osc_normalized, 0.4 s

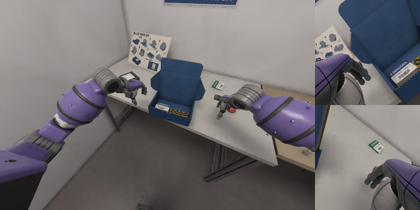R 556 -236 942, -1 0 -100, 97 -25 -1, 68, tips 15 5 124, 24 88 126, 7 89 125, -10 40 66. L 513 194 998, 13 -4 -99, -95 29 -14, 63, tips 15 -7 124, 24 -86 125, 6 -85 126, -10 -40 66. Base. Head 12 47. Camera 132 17 1381, 67 14 -73, 21 -98 0

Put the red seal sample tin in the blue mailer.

[0.347, -0.434, -0.034, 0.005, -0.003, -0.027, -0.42, 0.000, 0.000, 0.000, 0.000, 0.000, 0.000, 0.000, 0.000, 0.000, 0.000, 0.000, 0.000, 0.000, 0.000, 0.000, 0.000, 0.000, 0.000, -0.32, 0.000, 0.000, 0.000, 0.000, 0.000, 0.000, 0.000, 0.000, 0.000, 0.000, 0.000, 0.000, 0.000, 0.000, 0.000, 0.000, 0.000]
